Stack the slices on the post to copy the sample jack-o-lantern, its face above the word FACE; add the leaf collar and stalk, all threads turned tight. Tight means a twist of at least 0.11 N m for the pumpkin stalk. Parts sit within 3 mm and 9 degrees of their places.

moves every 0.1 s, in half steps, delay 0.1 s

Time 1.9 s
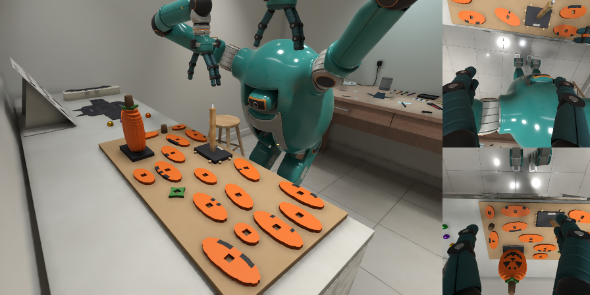C527 R480543474500600500569500427126t500425646i512574647m488574647e435499532 L538512441501600500431501572126t500575645i512426647m488426647e587481393

hold
B504503495
B513509485
B522514476
B523515475
B515510484
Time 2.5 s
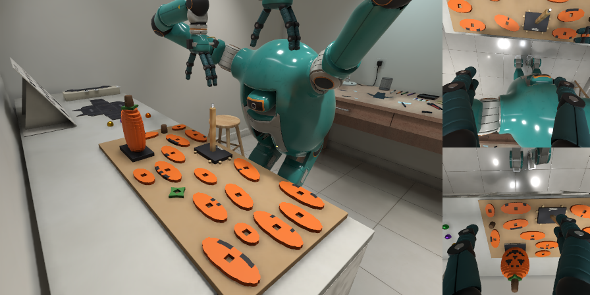C527 R475543469500600500564500423126t500425646i512574647m488574647e434499531 L532513434501600500435500576126t500575645i512426647m488426647e578481383

hold
hold
hold
hold
hold
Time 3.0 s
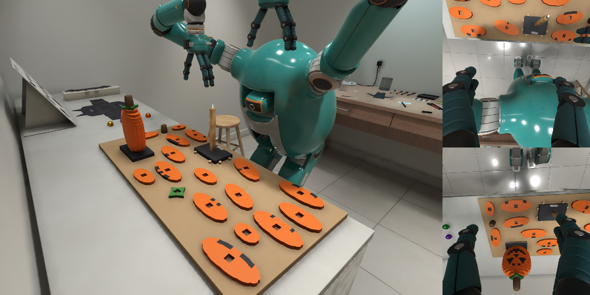C527 R475543470500600500564500423126t500425646i512574647m488574647e434499530 L531512433501600500436501577126t500575645i512426647m488426647e577481382

hold
hold
hold
hold
hold
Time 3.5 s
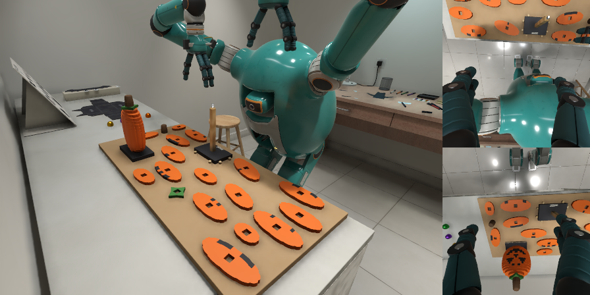C527 R475543469500600500563500423126t500425646i512574647m488574647e434499530 L531512433501600500436501577126t500575645i512426647m488426647e577481382

hold
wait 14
R496500489t500506500i500494500m500494500 L498506490t500494500i500506500m500506500
R489502477500498500500t500512500i500488500m500488500 L497514479500498500500t500488500i500512500m500512500
R479504459499490502500 L492528461501492498500t500488500i500512500m500512500
R472506441499482502500t500510499i500490499m500490499 L487540448502486496500t500490500i500511500m500511500
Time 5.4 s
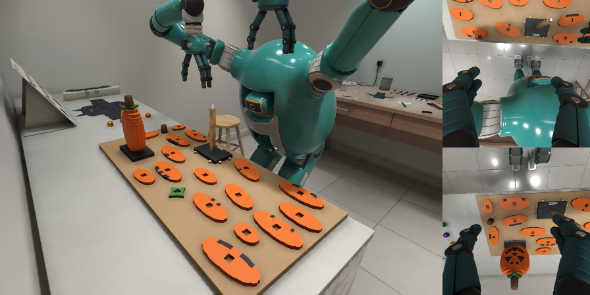C527 R473543465500600500566500425111t500435646i512563647m488563647e434500527 L530515429501600500434501575111t500565646i512437647m488437647e578484380

R462510421497470503500t500507500i500489500m500489500 L484554429503476495500t500493500i500511500m500511500
R456514405494458504500t500506500i500489500m500489500e504520440 L482562415505466494500t500495500i500511500m500511500
R451516396493448506500t500505500i500488500m500488500e508520435 L480570405508458493500t500495500i500511500m500511500
R447518390493442506500t500506499i500489498m500489498e510528432 L479572402509454491500t500494500i500511499m500511499
R446520389491436505500t500507500i500489494m500489494e512532431 L478574400509450491500t500493499i500511494m500511494
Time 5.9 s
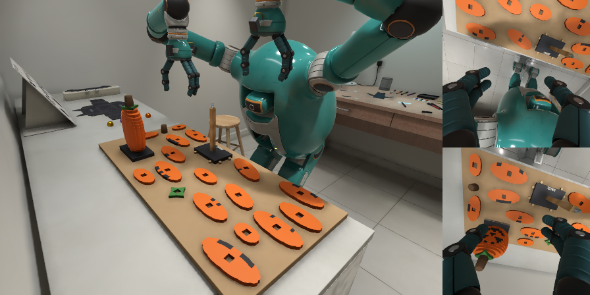C527 R460547439498600496590500457086t500445646i512548646m488548646e435506510 L525533406507599508414502550087t500556646i512452647m488452647e585496372

R445522391489434504500t500508500i500488489m500488489e516528437 L478576400510446492500t500492500i500512490m500512490
R447524392488432503500t500509499i500488486m500488486 L480574400511444494500t500491499i500513485m500513485
R447530392488432503500t500509495i500496493m500496493 L481574399511444494500t500491496i500511489m500511489
R449542395488432501500t500509492i500496494m500496494 L480574400513444495500t500491492i500503493m500503493e509526491
R452558403489434499500t500509489 L480576400514444498500t500491489i500503498m500503498
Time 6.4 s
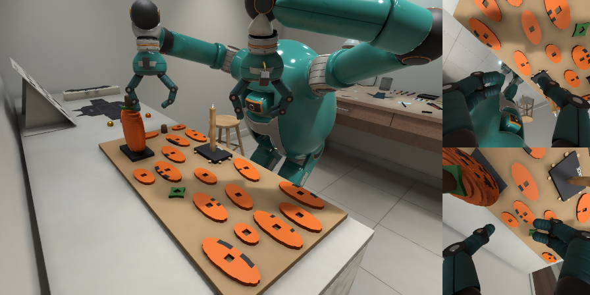C527 R447553413502599487599499512060t500456643i512533633m488533633e440513495 L520551382508597522400506507057t500544644i512470632m488470632e589505369

R462582425489438499500t500510490i500500499m500500499 L480574400513446500500t500488487i500502499m500502499
R472598447489442499500t500509498i500497499m500497499 L481572403513448501500t500490492i500501499m500501499
R482602467492450498500t500498502i500499499m500499499 L481568412510454502500t500495501i500504499m500504499
R491596482495462497500t500499499i500499499m500499499 L484566420507460503500t500505504i500501500m500501500
R497578492496472498500t500501497i500498499m500498499e506538492 L485560432507466503500t500500498
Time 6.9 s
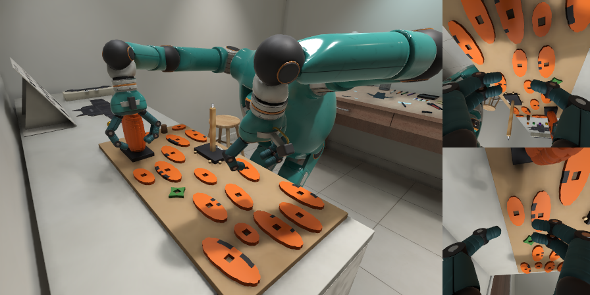C527 R439580397514598484578499562048t500465635i512531631m488531631e448531479 L514572355493594535410509458042t500532634i512472630m488472630e586514365

R498560495496482500500t500509494i500494498m500494498 L486554440505472503500
R499542497497492501500t500501498i500499500m500499500 L488548450503478503500t500496495
R498528499t500500498i500502501m500502501 L491544458503484503500t500500499i500502500m500502500
R500512500t500497499i500504501m500504501 L494536471501490503500t500498500i500500501m500500501
R500504500500500500500 L496532480502494501500i500499500m500499500
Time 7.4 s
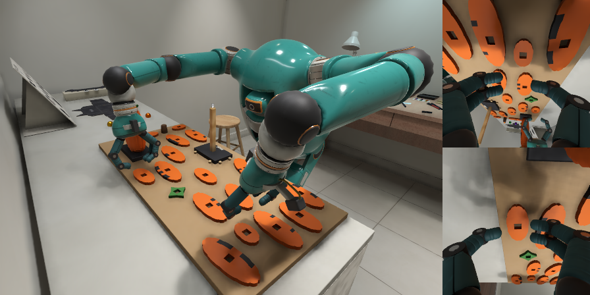C527 R439590396515597484573500569045t500468630i512530631m488530631e449536478 L512585342485592537419510442040t500531630i512473631m488473631e581521364

L497524488i500499500m500499500
L499516493
L499508497
hold
hold
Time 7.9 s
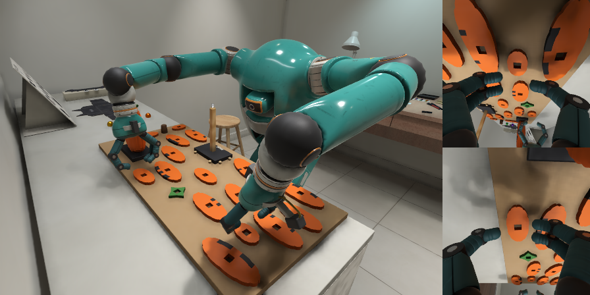C527 R439590396515597484573500569046t500468630i512531631m488531631e449536478 L511589341484591537420510441040t500529630i512472631m488472631e579523363

hold
hold
L501514503
L500530504500498500500
L499536506
L499532506
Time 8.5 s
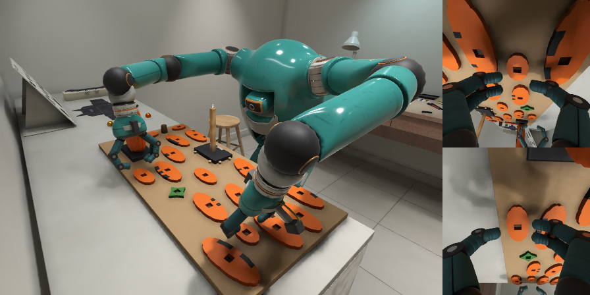C527 R439590396515597484573500569046t500468630i512531631m488531631e449536478 L511593341484591537420510440040t500529630i512472631m488472631e579524363

L501528503
L500520500e497500501
L500510500
hold
L500502500
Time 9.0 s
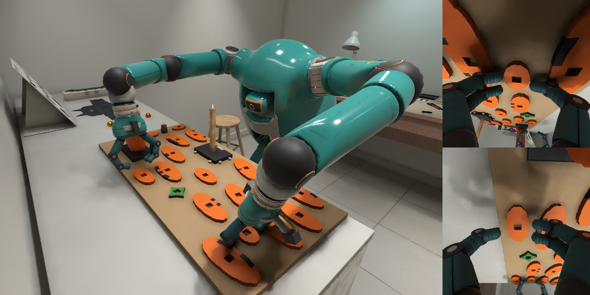C527 R439590396515597484573500569046t500468630i512531631m488531631e449536478 L511598342484591537420510440039t500529630i512472631m488472631e579526363

hold
Lt500496500i500504500m500504500
Lt500495500i500505500m500505500
Li500505500m500505500
Li500505500m500505500
Lt500501499i500501499m500501499
Lt500497498i500503499m500502499
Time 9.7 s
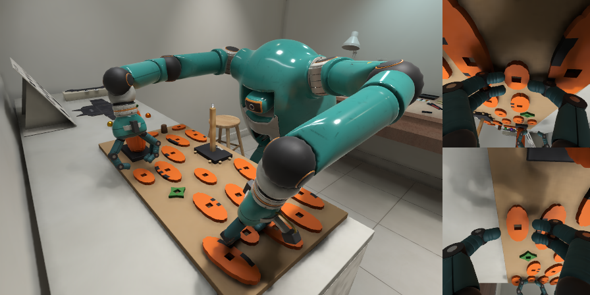C527 R439590396515597484573500569046t500468630i512531631m488531631e449536478 L511598342483591537420509440032t500526630i512476631m488478631e579526363

Lt500494497i500505498m500503498
Lt500495498i500504499m500502499
Lt500494498i500506498m500504499
Lt500493497i500507498
Li500508498m500503499
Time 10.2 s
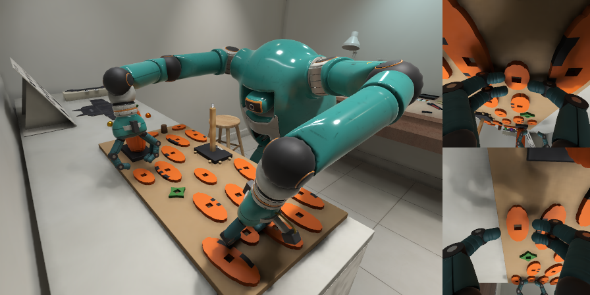C527 R439590396515597484573500569046t500468630i512531631m488531631e449536478 L511599342484591537420510441029t500525629i512476630m488482629e579526363

L500500500t500492497m500503500
L500498500t500491496i500509497m500503499
L500494500
L500490500t500495498i500508498m500499501
L500486500t500498499i500506498m500497502
L499482502m500496502
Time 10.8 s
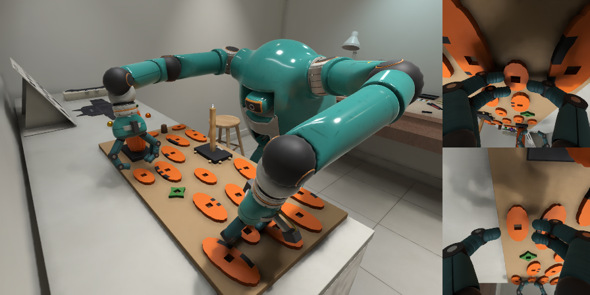C527 R439590396515597484573500569046t500468630i512531631m488531631e449536478 L511597342484591537420510441027t500524629i512475632m488485628e579526363

L497472507
L493460519t500498500
L484452543
L476448566
L468446589
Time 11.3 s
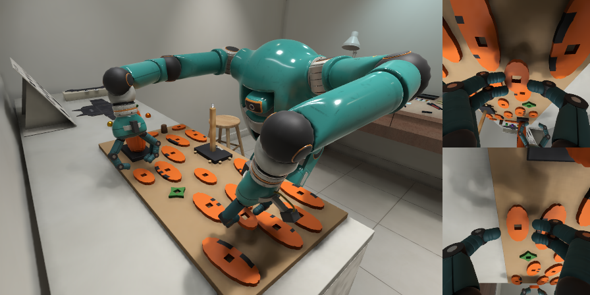C527 R439590396515597484573500569046t500468630i512531631m488531631e449536478 L509587349484592537420510440029t500525630i512476631m488481630e582520364

L463446604
L461446612500500500500
L460444614e490466508
L461444612
L459444613
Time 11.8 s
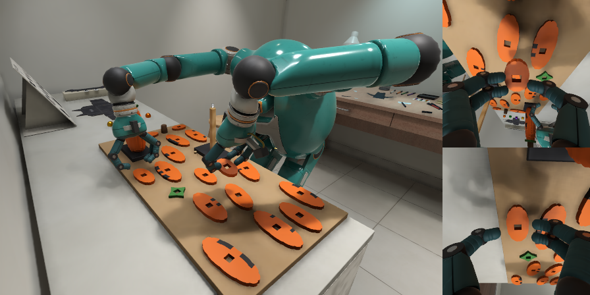C527 R439590396515597484573500569046t500468630i512531631m488531631e449536478 L500574374484592536420509440029t500525630i512476631m488481630e583513365

L459446611
L459446611
L462448606e453466516
L465452599
L470458589
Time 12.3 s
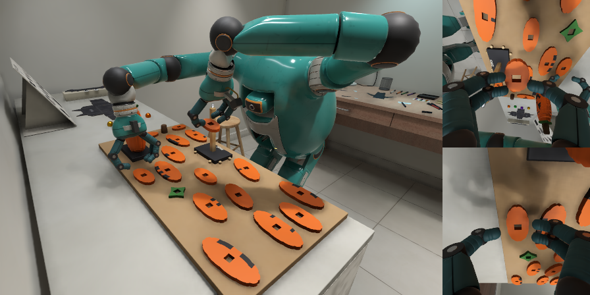C527 R439590396515597484573500569046t500468630i512531631m488531631e449536478 L488558407484592536420509440029t500525630i512476631m488481630e569503370

L471466581
L474474571
L479486561
L484496550
L486502540
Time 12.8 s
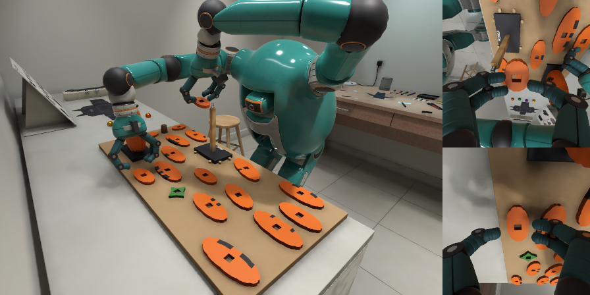C527 R439590396515597484573500569046t500468630i512531631m488531631e449536478 L482551425484592536420509440029t500525630i512476631m488481630e560499374

L490504526
L494506517e490492507
hold
hold
L500502500
